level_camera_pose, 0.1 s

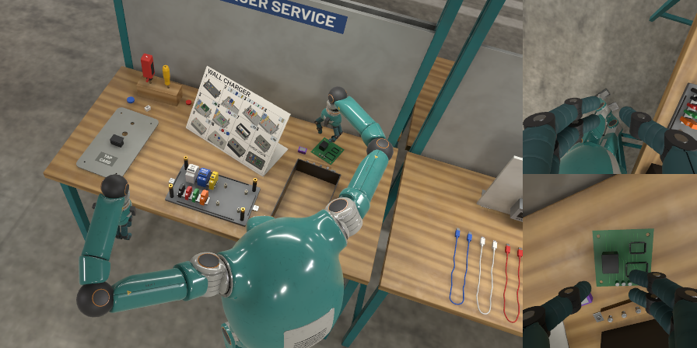R 407 1637 1385, 0 100 0, 80 0 -60, 41, tips 0 -29 145, 12 29 146, -12 29 146. L -308 1422 778, 0 100 1, 12 -1 99, 21, tips 0 19 146, 12 -19 146, -12 -18 147. Base. Camera 1737, 6 81 58, 100 -8 0
R602909596500600500580500440041t500500500i500500500m500500500 L423856445500600501512499599021t500500500i500500500m500500500 B500500500

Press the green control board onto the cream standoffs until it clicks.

R603916597500600500579500439042m500501500 L423856444500600501512499599020t500500501
